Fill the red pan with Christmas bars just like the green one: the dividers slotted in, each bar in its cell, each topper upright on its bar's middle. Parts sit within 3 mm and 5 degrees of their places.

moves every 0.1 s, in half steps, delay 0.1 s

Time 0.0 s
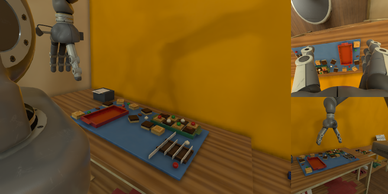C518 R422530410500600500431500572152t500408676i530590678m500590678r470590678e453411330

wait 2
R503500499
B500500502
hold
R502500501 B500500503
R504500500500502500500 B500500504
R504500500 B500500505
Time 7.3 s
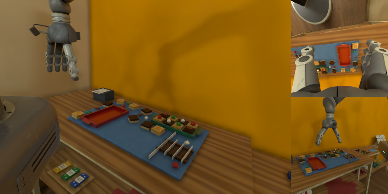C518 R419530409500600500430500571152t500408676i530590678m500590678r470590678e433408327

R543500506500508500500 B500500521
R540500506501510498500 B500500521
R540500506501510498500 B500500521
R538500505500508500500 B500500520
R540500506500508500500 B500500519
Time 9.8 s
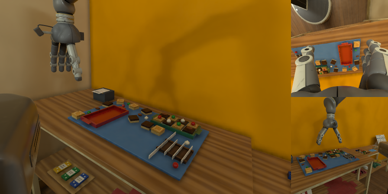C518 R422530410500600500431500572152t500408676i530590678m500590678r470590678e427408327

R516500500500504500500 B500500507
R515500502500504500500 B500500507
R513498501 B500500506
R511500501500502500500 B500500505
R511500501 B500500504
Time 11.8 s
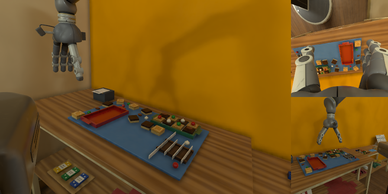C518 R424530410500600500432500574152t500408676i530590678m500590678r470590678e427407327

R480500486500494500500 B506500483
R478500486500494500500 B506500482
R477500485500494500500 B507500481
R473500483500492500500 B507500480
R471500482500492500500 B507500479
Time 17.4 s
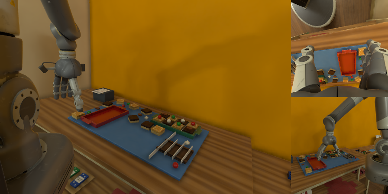C518 R422562410500600500431500572152t500408676i530590678m500590678r470590678e432433331

hold
Ri500506497r500506497
Ri500517492r500517492
Ri500522488r500522488
Ri500522487r500522487
Ri500517488r500517488
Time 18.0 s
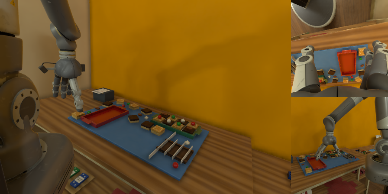C518 R422562410500600500431500572152t500407676i530612667m500590678r470612667e432433332

Ri500513490r500513490
hold
hold
R507502499t500504500m500496500
R514502499t500512500m500488500
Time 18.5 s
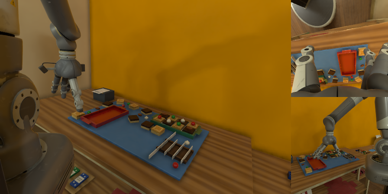C518 R422562410500600500431500572152t500408676i530625657m500589678r470625657e432433332

R520502497
R523504497t500510499m500490499
R529506498500498500500t500508499m500490499
R533506498t500507500m500489500
R538506498t500507500m500488500
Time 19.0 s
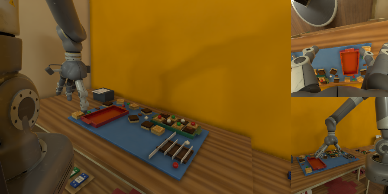C518 R430563409500600500430500572123t500424676i530625657m500570678r470625657e433433331

R541506496500498500500t500507500m500487500
R547508494t500507500m500488500
R551510494500498500500t500508500m500488500
R553510495t500508499m500488500
R555510496503498499500t500509499m500488500
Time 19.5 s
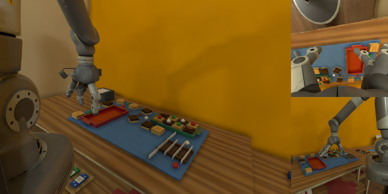C518 R443565408499600500429500571095t500434676i530625657m500552678r470625657e435433332

R556510495t500509500m500488500
R554508494500498500500t500510500m500488500
R555508496500496500500t500510500m500488500
R555510496500496500500t500510500m500488500
R554512494t500511500m500488500
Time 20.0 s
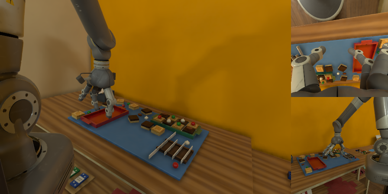C518 R458568407499600501427499568064t500447676i530625657m500534678r470625657e439434334

R553512495500498500500t500512500m500488500
R555510496500496500500t500512500m500488500
R556510495t500512500m500488500
R554510494501498498500t500512500m500495500
R553510495501496498500t500512500m500495500
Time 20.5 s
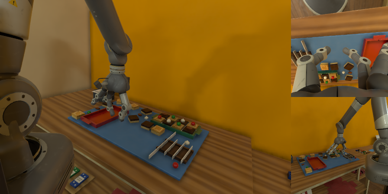C518 R474571405498600501425498566031t500463676i530625657m500518678r470625657e443436339

R553512495t500512500
R555512496502498501500t500512500
R555512496502496501500t500512500
R554512494t500502499m500495498
R553512495500498500500t500507497i500497503m500486494r500497503
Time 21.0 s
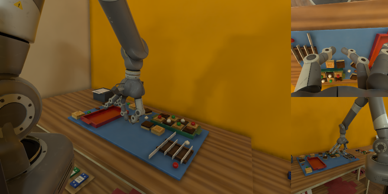C518 R489575404498600501423498564012t500479676i530625657m500514678r470625657e449438343

R553514495500498500500t500502499i500500499m500499499r500500499
R554514494501496498500t500508498i500498501m500493497r500498501
R553514495t500512496i500495504m500488494r500495504
R551514494500498500500t500514495i500492506m500482492r500492506
R553516495500498500500t500497502i500503498m500508504r500503498
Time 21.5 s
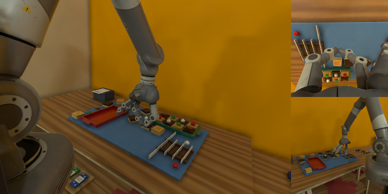C518 R504579402498600501421497562000t500486673i530619662m500504673r470619662e457442348

R553518495500498500500t500497503m500511505
R551518494t500497502m500511504
R550516496503498499500m500506501
R549518495503496499500m500502500
R541518496
